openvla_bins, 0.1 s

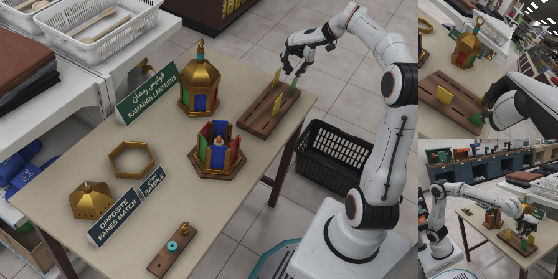R 316 -257 1450, -5 67 74, -84 -43 33, 14, tips 21 49 177, 34 84 178, 9 84 178, -14 57 94, -31 56 84. Base. Camera 1059, 5 -66 -75

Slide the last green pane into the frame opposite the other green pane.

130 129 131 128 128 128 27 128 128 128 128 128 128 128 128 128 128 128 128 128 128 128 128 128 128
